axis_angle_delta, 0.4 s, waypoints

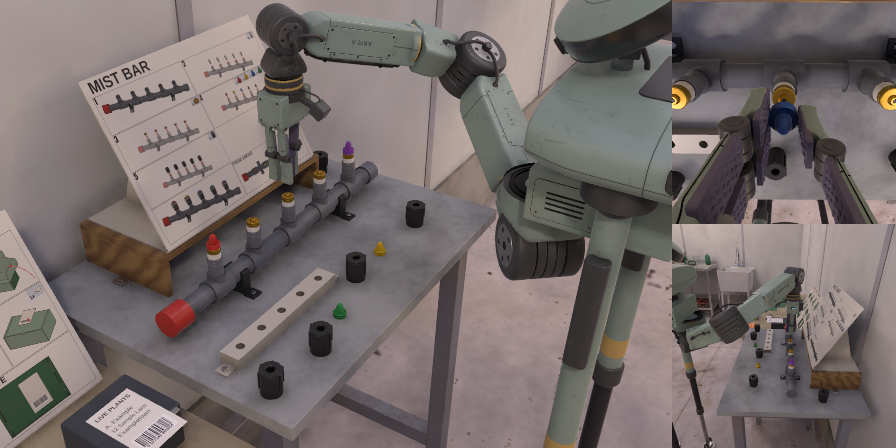R 664 62 165, 0 0 -100, 0 -100 0, 20. Base. Camera -69 1019 798, 47 -71 -53, -83 -55 0

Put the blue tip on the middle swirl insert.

position: -0.1 -0.1 -2.2; rotation: -0.35 -0.67 -0.66 0.2; gripper: 1.2
base: 0.0 0.0 0.0
